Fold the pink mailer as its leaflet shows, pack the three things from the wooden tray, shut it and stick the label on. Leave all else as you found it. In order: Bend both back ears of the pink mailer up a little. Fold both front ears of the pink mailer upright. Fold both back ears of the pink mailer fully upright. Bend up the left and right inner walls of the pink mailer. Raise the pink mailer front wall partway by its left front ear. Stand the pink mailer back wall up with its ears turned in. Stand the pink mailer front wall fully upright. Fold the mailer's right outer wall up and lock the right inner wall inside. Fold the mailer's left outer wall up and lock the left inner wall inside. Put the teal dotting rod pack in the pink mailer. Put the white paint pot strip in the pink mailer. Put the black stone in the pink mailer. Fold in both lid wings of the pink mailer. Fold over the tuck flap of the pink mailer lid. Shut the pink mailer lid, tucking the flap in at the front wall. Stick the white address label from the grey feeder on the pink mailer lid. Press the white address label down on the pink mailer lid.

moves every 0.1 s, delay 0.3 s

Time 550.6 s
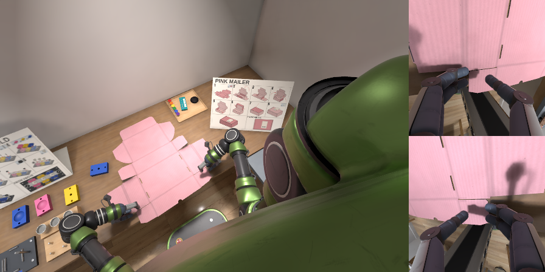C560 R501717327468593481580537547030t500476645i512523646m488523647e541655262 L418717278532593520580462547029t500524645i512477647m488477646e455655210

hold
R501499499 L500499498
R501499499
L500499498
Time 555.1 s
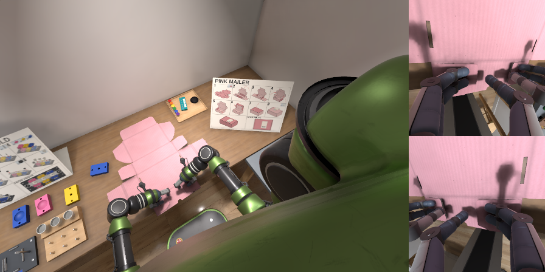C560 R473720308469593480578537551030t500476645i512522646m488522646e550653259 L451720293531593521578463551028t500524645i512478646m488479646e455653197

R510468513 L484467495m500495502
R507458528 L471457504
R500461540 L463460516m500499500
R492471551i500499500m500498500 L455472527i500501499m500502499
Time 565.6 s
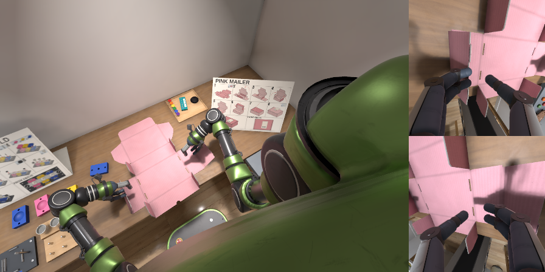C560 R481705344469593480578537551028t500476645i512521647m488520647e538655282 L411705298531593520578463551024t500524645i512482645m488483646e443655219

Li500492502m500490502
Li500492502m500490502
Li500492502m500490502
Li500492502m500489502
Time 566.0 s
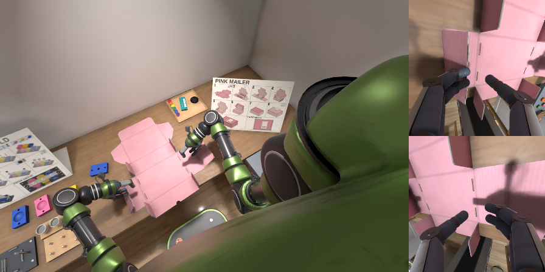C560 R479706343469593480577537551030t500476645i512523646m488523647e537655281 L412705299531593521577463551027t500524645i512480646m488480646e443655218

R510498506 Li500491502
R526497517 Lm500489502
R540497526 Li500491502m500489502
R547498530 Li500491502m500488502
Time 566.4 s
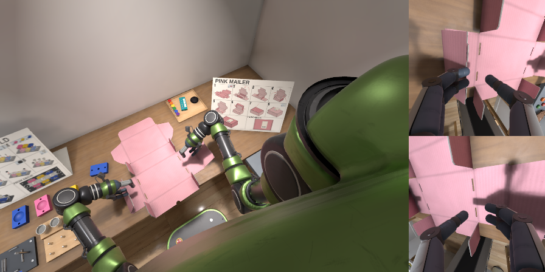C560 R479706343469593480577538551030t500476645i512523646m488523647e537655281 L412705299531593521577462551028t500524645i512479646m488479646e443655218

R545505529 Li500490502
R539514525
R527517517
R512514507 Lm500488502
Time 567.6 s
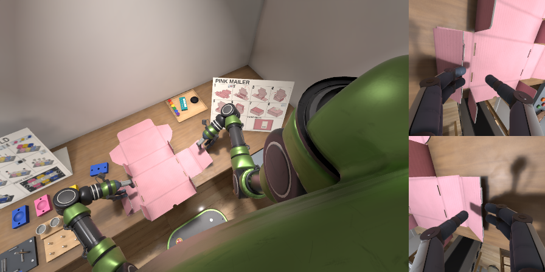C560 R499711356469593480577537551030t500476645i512523646m488523647e539654291 L412706298531593521577463551035t500524645i512472648m488471648e444655218

R490490492 Li500502499m500500499
R490491492 Li500503499m500502499
R490492492 Li500505499m500502499
R490493492 Lm500503500
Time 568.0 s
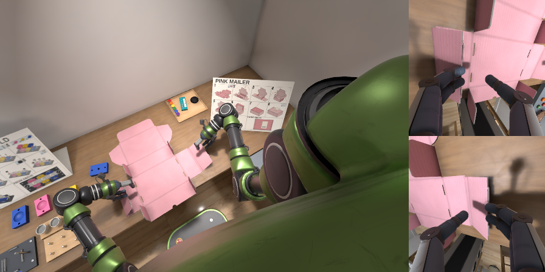C560 R496708354469593480577537551030t500476645i512523646m488523647e538654289 L412706298531593521577463551036t500524645i512471648m488471648e444655218

R489494492 Li500504499m500504500
R489495491 Lm500503500
R486495490 Lm500503500
R484495488
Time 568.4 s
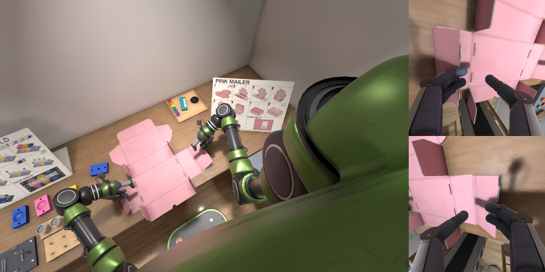C560 R493705352469593480577537551030t500476645i512523646m488523647e538654287 L412706298531593521577462551032t500524645i512475647m488474647e444655218

R481497486
R480499485
R479503485
R480506486
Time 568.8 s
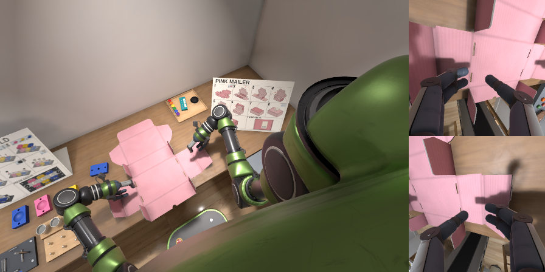C560 R488704348469593480577537551030t500476645i512523646m488523647e538655285 L412706298531593521577462551030t500524645i512477646m488477647e444655218

R485506489
R491504493
hold
hold
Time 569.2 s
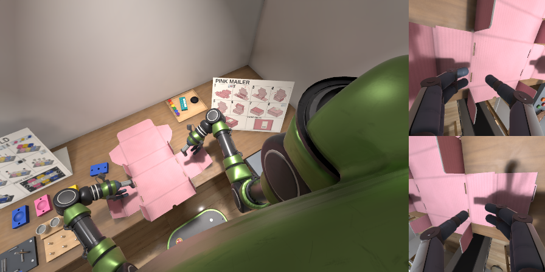C560 R480705344469593480577537551030t500476645i512523646m488523647e538655282 L412706298531593521577462551030t500524645i512477646m488477647e444655218

hold
B499501500
B494507502
B486515505
B483519506
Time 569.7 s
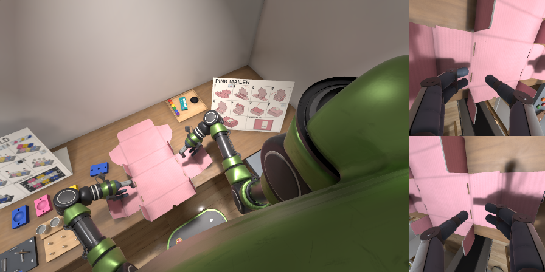C560 R479706343469593480577537551030t500476645i512523646m488523647e538655281 L412706298531593521577462551030t500524645i512477646m488477647e444655218

B488513504
hold
hold
hold
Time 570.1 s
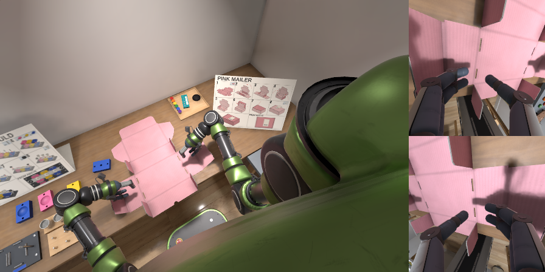C560 R479706341468593479577538551030t500476645i512523646m488523647e537655279 L412706297531593520577463551030t500524645i512477646m488477647e444655216

hold
hold
hold
R500498495
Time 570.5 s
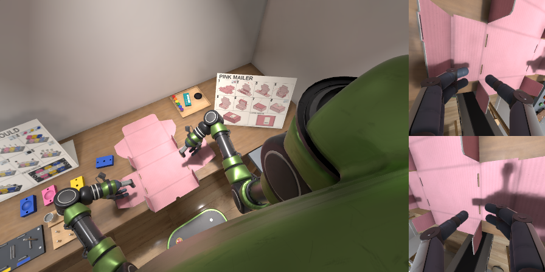C560 R479706343469593480577537551030t500476645i512523646m488523647e538655282 L413706299531593521577462551030t500524645i512477646m488477647e444655219

hold
hold
hold
hold
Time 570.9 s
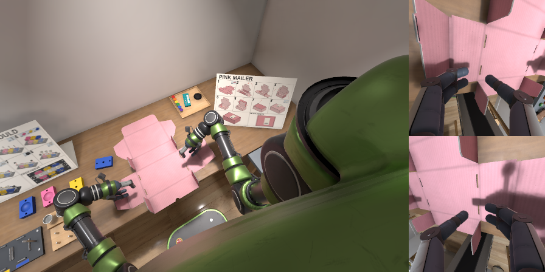C560 R479706343469593480577537551030t500476645i512523646m488523647e538655282 L413706298531593521577462551030t500524645i512477646m488477647e444655219

hold
R509498504500501500500 L512501507499500507500
R517498511 L524502517497500513500
R524498517500502500500 L535503525496500518500
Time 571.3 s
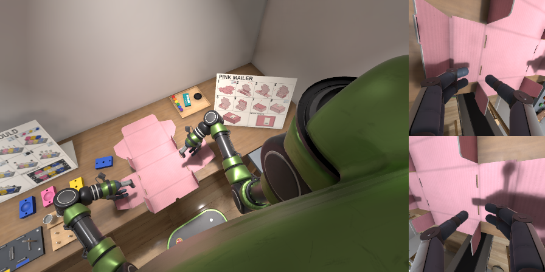C560 R479706343469593480577538551030t500476645i512523646m488523647e538655281 L412706298531593521577462551030t500524645i512477646m488477647e444655218

R527498519500502500500 L538503527496500520500
R527498519500502500500 L537504527496500520500
R527497518500502500500 L537505526496500520500
R526498517 L536507526496500519500
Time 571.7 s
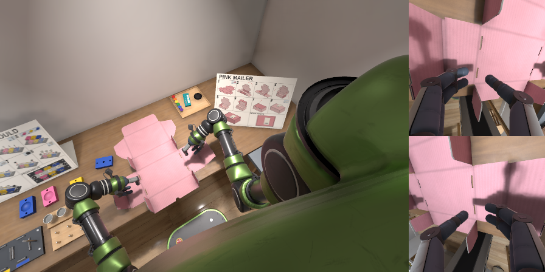C560 R484705346468593480578538550030t500476645i512523646m488523647e538655283 L418707303520596518581473552030t500524645i512477646m488477647e446655216

R526500516 L535512525496500519500
R524504515 L527527520498500515500
R523507514 L518539513499500510500
R520512511 L508538505
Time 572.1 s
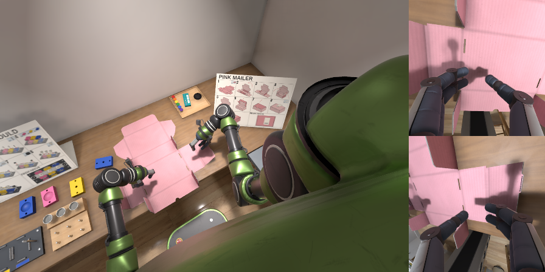C560 R492705352467592480579538548030t500476645i512523646m488523647e538654286 L430709312496599512585497553030t500524645i512477646m488477647e446655215

R517513509 L503528501
R509512505 L501517499
R501508500 L500511498
R496505497 L499509498t500502501
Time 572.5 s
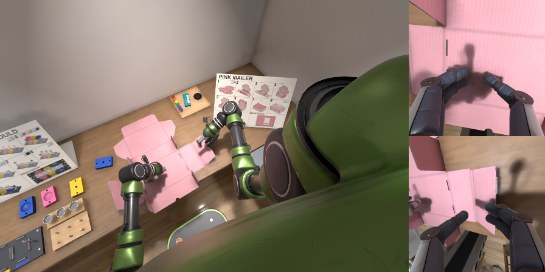C560 R500707357467592480579538548030t500476645i512523646m488523647e539654291 L437720318482598509584511553030t500524645i512477646m488477647e445655218

R494503496
R494501496 L498508497t500504502
R494498496 Lt500505503
R492495495 Lt500506503
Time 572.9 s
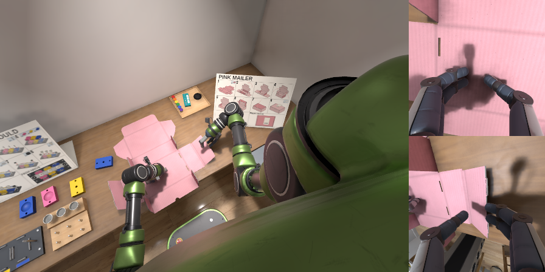C560 R502711359467593480579538548030t500476645i512523646m488523647e539653293 L437723319482598511584509553027t500521644i512477646m488477647e445655219

R490492494 Lt500507503m500500499
R488491493i500497500m500497499 Lt500508503
R487491492m500496499 Lt500509503
R486492492i500496500m500495499 Lt500510504
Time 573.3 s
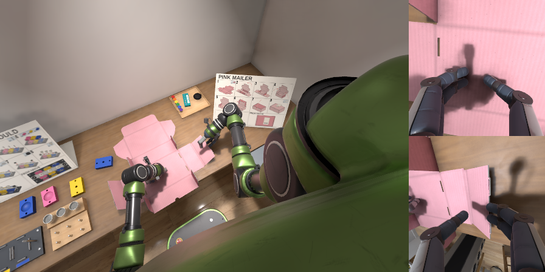C560 R500710358468593481579537548033t500476645i512525647m488525647e538654292 L437723319483598511584509553026t500520644i512477646m488477647e444655219

R486493491i500495500
R485495491m500494500 Lt500511504
R485496491i500496500m500495500 Lt500512504m500500501
R485497491
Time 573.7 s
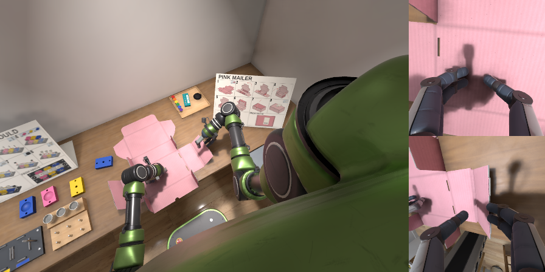C560 R497707357468593481580537548033t500476645i512525647m488525647e538654290 L437723319483598511584509553026t500521644i512477646m488477646e444655219

R484498491 Lt500512503
R482499489i500502501m500501501 L498509497498500501500t500513503
R479499488i500504501m500502501
R477501486m500504501 Lt500513503
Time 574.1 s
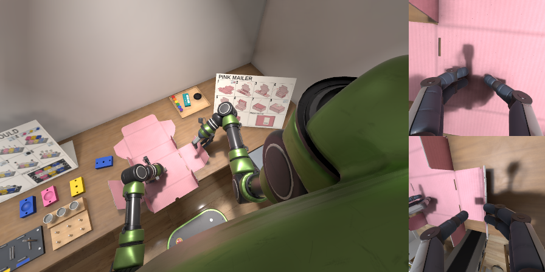C560 R493704354468593481580537548027t500476645i512519646m488520646e537654288 L437723319483598511584509553028t500522645i512477646m488477647e445655219

R476503486i500506502
R477507486i500506502m500505502 Lt500513503
R479509487m500505502 L500510498
R486508491i500506502m500505502
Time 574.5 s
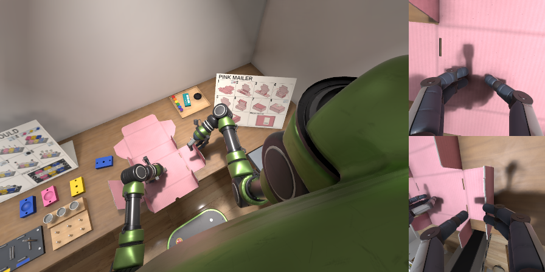C560 R487703351468593481579537548026t500476645i512519646m488519646e537655286 L437723319483598511585509553029t500523645i512477646m488477647e445655219

Rm500506501 Lt500513503
R498503499500501500500i500506501 Lt500514503
Ri500507501m500506501
Lt500514504
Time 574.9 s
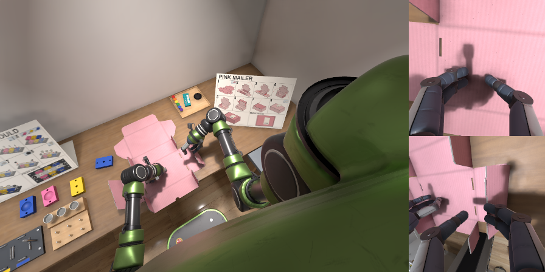C560 R481705347468593481579537548028t500476645i512521646m488521646e537655284 L437723319483598511585509553029t500523645i512477646m488477647e445655220

R502501501t500496500i500511501m500510501 Lt500505503i500503501m500503500
R508498505t500490500i500519501m500518501 Lt500499500i500503500m500504499
R516495509i500520500m500520500 Lt500491497i500507498m500509497
R524494514i500521501m500520501 Lt500486495i500511496m500512496
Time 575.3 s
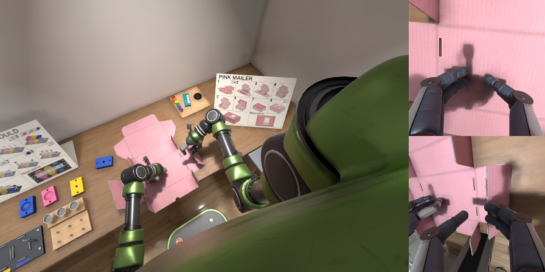C560 R480705346468593481580537548029t500476645i512522646m488522646e537655283 L437723319483598511585509553029t500523645i512477646m488477647e445655220

R529497517i500520501m500519501 Lt500501501i500500501m500499500
R529500517i500517501m500516501 Lt500505504i500497502m500495502
R523500514i500513501m500512501 Lt500510505m500493503
R505493502502500498500i500505500m500504501 Lt500512506m500492504
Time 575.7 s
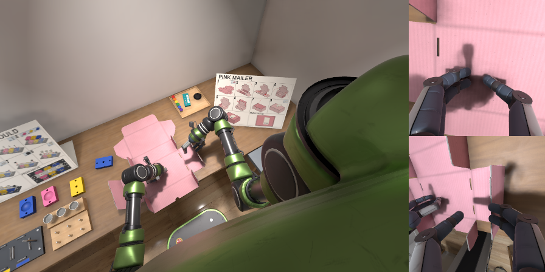C560 R484702349468593482580537548047t500467645i512530645m488530645e537655284 L438723319483598511584509553016t500517643i512483645m488484645e445655220

R487485489506500495500i500492500m500492500 L498505497t500514505i500499500m500492503
R472484478509501493500i500488500m500488500 L498500497t500516505m500491503
R466487473512501491500i500488500 L498492497t500517505m500492503
R463492471513501491500 L500474498t500517505m500494502
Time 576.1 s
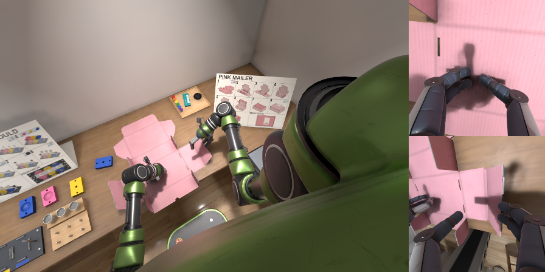C560 R492702353468593482580537548063t500466645i512546647m488546647e538654286 L437723319482598510584510553013t500513643i512481647m488484645e445655219

R463494471514501490500m500497500 L501456497t500513503m500501500
R463496471514502490500 L502445489504500502500t500499500m500504499
R463498470514502490500 L503447477507501503500t500492498
R463501470513501491500 L504460460513501505500t500491497m500503499
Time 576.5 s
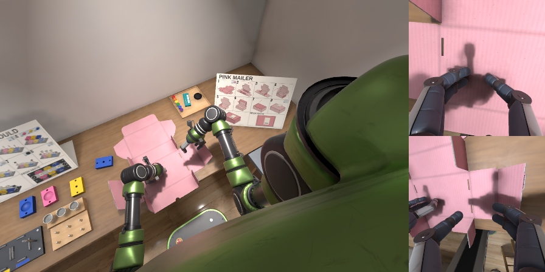C560 R482697345478597494583522551052t500466645i512535647m488535647e539655277 L437721318482598510584510553032t500527648i512480647m488476648e446655218

R462505470511501492500 L504473447517502507500t500494498
R463512473508501494500 L504484440520502509500t500497499
R465519475505501496500 L504489440521502509500
R467525478503500499500 L504495444522502509500
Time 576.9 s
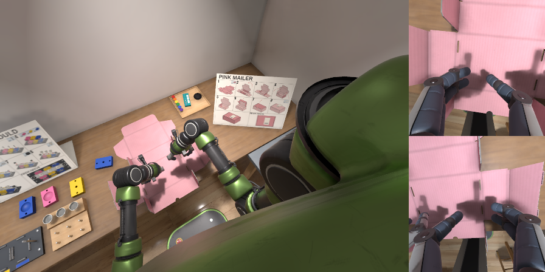C560 R469697336491599510586503551051t500466645i512533647m488533647e542655271 L438703312480596517584509553027t500524647i512480647m488479647e447655208

R469528480 L503499449522502509500
R471531482 L502505454522502510500
R474534484 L499511460521501509500
R480538487500500500500 L492526479516500507500
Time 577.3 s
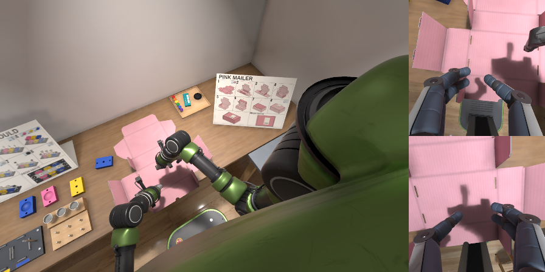C560 R457702328498598518586493550051t500466645i512533647m488533647e541655274 L439698294471587540585504552024t500521646i512480647m488480647e450646177

R485538490 L486536498510500505500
R492528494 L487530509505500503500
R497515498 L493516508
L499505504
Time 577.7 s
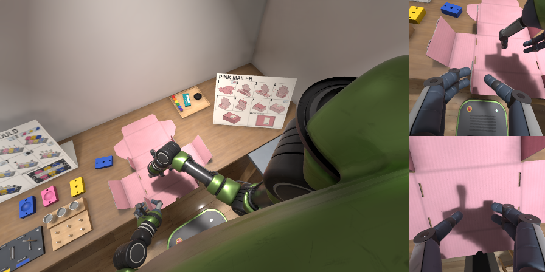C560 R448714323497598519586493550051t500466645i512533647m488533647e538655276 L439702280464572560586500551024t500521646i512480647m488480647e451633157

hold
hold
hold
hold
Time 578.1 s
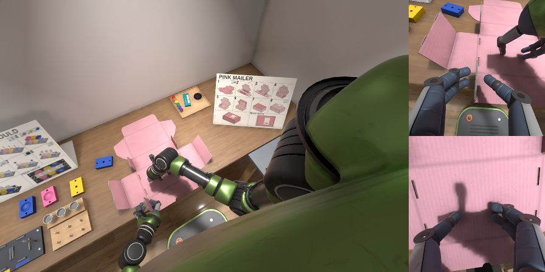C560 R445721321497598519586493550051t500466645i512533647m488533647e536655276 L435709282463568563586500551024t500521646i512480647m488480647e457636161

hold
L501500500
L501500500
hold
L501500500
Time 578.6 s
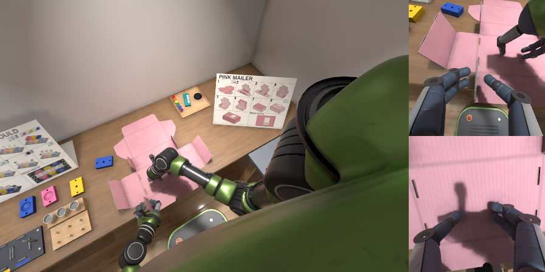C560 R445721321497598519586493550051t500466645i512533647m488533647e536655276 L435709283463568563586500551024t500521646i512480647m488480647e457636161

hold
hold
R500503500 L498504503t500494500i500506500m500506500
R500506500 L496507506
R500508500 L496507506t500494500m500506500
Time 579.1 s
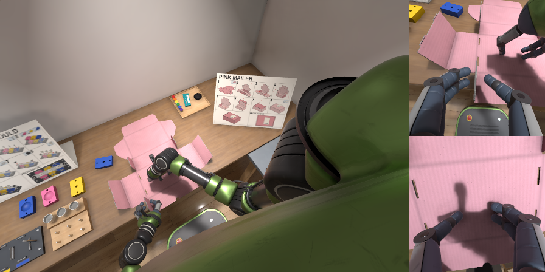C560 R445721321497598519586493550051t500466645i512533647m488533647e536655276 L436709283463568563586500551024t500521646i512480647m488480647e457636162

R501508500 Lt500494500i500506500m500506500
R501506500 Lt500494500i500506500m500506500
Lt500494500i500506500m500506500
Lt500494500i500506500m500506500
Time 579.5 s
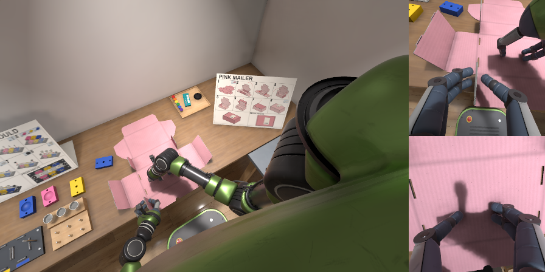C560 R445722321497598518586493550050t500467645i512533647m488533647e536655276 L434711285463568563586500551013t500516646i512486647m488485647e458638164

Rt500498501 Lt500494500i500506500m500506500
Lt500496498i500503498m500503498
L500500502499500499500t500492495i500506496m500506496
Rt500497501 L498498506494500496500t500488493i500510495m500509495
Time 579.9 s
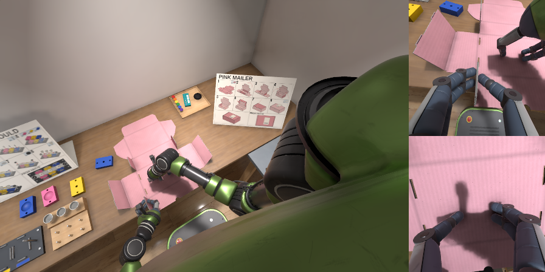C560 R445723321496598518586494550049t500467645i512533647m488533647e536655277 L434712285463568563586500551001t500509646i512491647m488491647e458638165

Rt500497502 L495495510488500492500i500510495
L492493513483500490500
Rt500496502 L491493515480500489500m500509496
L490494515479500488500
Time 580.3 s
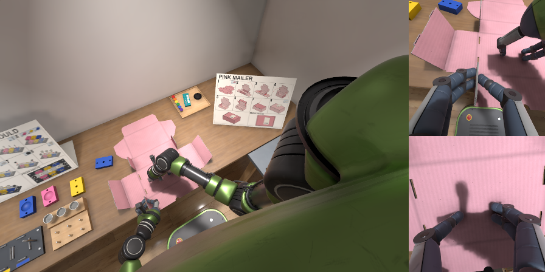C560 R445723321496598518586494550049t500467645i512533647m488533647e536655277 L434711286465571561586500551000t500508645i512492646m488492646e458639165

L489495516479500488500
L489497516480500488500
L489498517480500488500
L489500517480500488500
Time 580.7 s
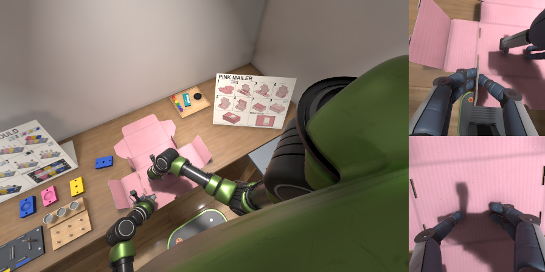C560 R445722321495598518586495550050t500466646i512533647m488533647e536655277 L432710289475587542586500551000t500508645i512493646m488492646e460644176

Rt500496500 L489501517480500488500
L489503517480500488500
L489506518481500489500
L488511521487500492500
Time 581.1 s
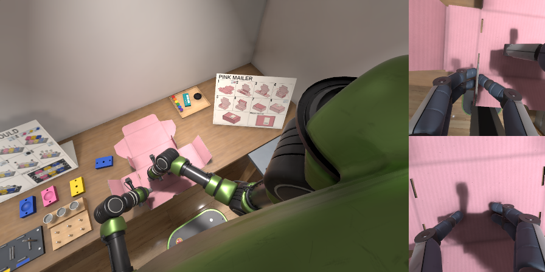C560 R445722322495598518586495550050t500466646i512533647m488533647e536655277 L428710294488597521586500551000t500507645i512493646m488492646e456651193

L487518523493500496500
Rt500497501 L487525522
L489529519
L493524512
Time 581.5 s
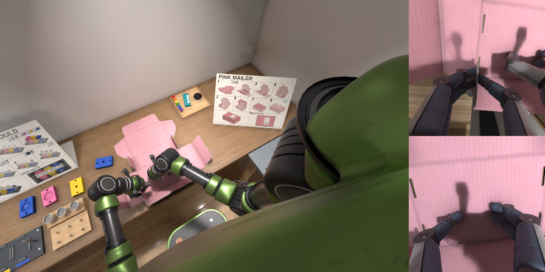C560 R445723321496598518586495550051t500466645i512533647m488533647e536655276 L425712299499600501586500551000t500507644i512492646m488493646e449655211

L497516506
L500510503
hold
hold
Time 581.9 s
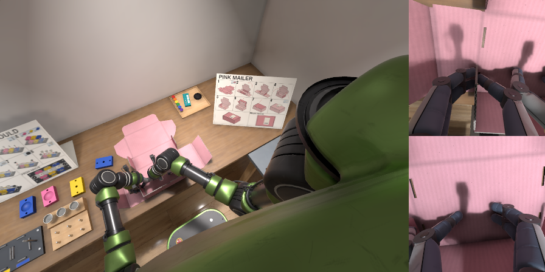C560 R445723322495598518586495550051t500466646i512533647m488533647e536655277 L421719305501600500586499551000t500507644i512491647m488493646e444655219

hold
L502502502t500492497i500508497m500507498
L502500502t500497499i500503499m500502499
Lt500501500i500499500m500499500
L502500502t500502500i500498500m500498500
